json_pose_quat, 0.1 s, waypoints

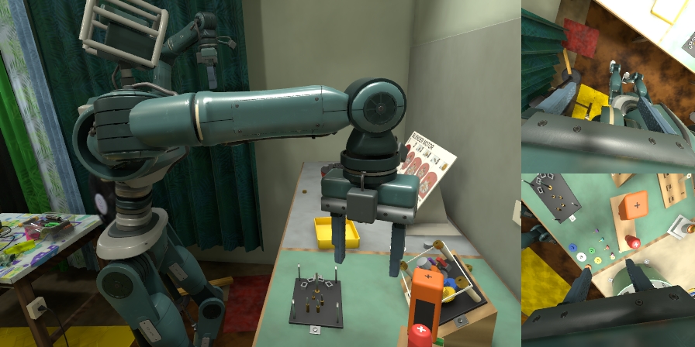R 476 -565 290, 0 0 -100, 81 -59 0, 62. L 247 252 523, 0 0 -100, 0 -100 0, 110. Base. Camera 320 -917 541, 6 95 -30, 99 -9 -8
{"right": {"position": [0.476, -0.565, 0.290], "rotation": [0.002, -0.890, -0.455, 0.001], "gripper": 0.062}, "left": {"position": [0.247, 0.252, 0.523], "rotation": [0.000, 1.000, 0.000, 0.001], "gripper": 0.110}, "base": [0.000, 0.000, 0.000]}

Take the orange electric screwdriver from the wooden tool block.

{"base": [0.024, 0.003, 0.014]}
